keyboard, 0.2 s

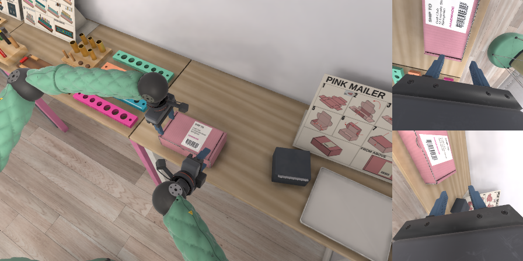R -25 781 362, 43 50 75, 25 -87 43, 50. L -159 797 511, 1 100 3, -50 4 -87, 60. Base. Camera 959, -6 86 51, 100 7 0

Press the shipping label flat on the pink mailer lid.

esc
